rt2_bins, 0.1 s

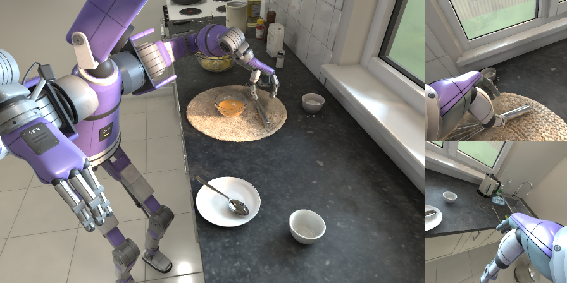R 430 -300 279, 0 0 -100, 100 0 0, 96, tips 15 -12 123, 21 106 124, 4 106 125, -13 107 122. L 375 440 86, 22 -22 -95, -70 -71 0, 46, tips 15 -16 124, 24 -77 126, 6 -77 126, -10 -41 66. Camera 803 -440 654, -47 62 -63, 81 59 -2

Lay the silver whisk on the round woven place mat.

0 128 128 128 128 128 128 0 128 128 128 128 128 128 128 128 128 128 128 128 134 130 142 128 128 128 135 128 128 128 128 128 128 128 128 128 128 128 128
